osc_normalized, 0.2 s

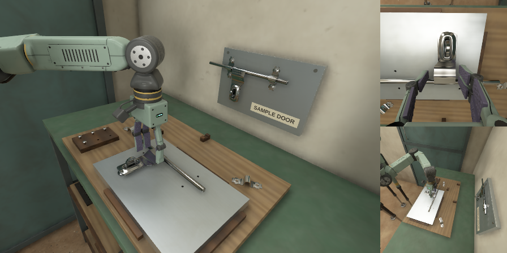R 629 103 80, 0 0 -100, -9 100 0, 66. Camera 423 -295 406, 56 66 -49, 78 -62 6

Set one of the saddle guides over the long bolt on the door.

[0.130, -0.151, 0.068, -0.001, -0.002, 0.092, 0.07]
